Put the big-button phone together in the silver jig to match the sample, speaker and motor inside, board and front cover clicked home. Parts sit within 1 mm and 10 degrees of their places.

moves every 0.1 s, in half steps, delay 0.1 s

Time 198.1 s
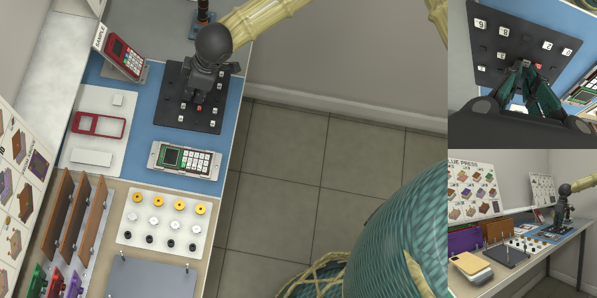C566 R500853442481598502485499401013e614758489

R509478388493500510500e483500494
R511486373491500511500
R510492371491502511500
R508500379491502509500
R507506396491500509500e464520488
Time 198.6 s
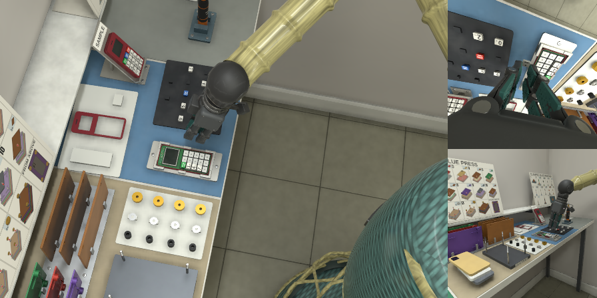C566 R502849411472596496484492402013e607757487

R508512424
R504516458496500505500
R500512480
R501506494
hold
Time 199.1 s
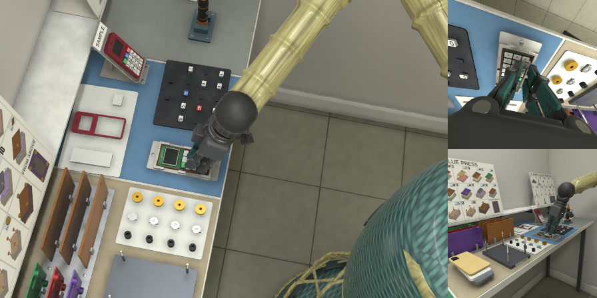C566 R503852397468594493485487402013e600761484

hold
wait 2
R498504499
R498506499
R500508500
R500506500
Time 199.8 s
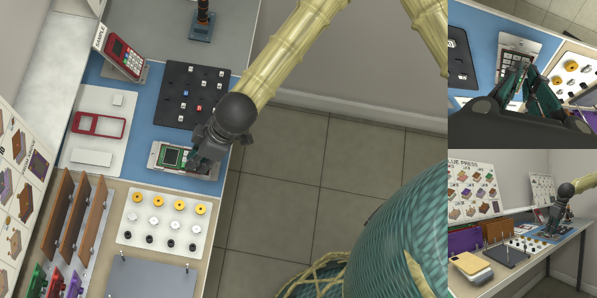C566 R503853397468594493485487402013e600761484

R500506500
hold
R502502501
R504500502
hold
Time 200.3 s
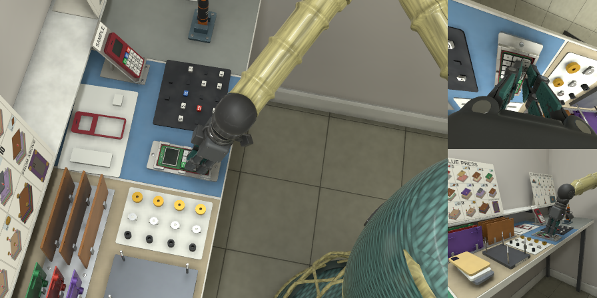C566 R503854397468594493485487402013e600762484

hold
hold
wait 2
R500500500500500500510
R500500500500500500507
hold
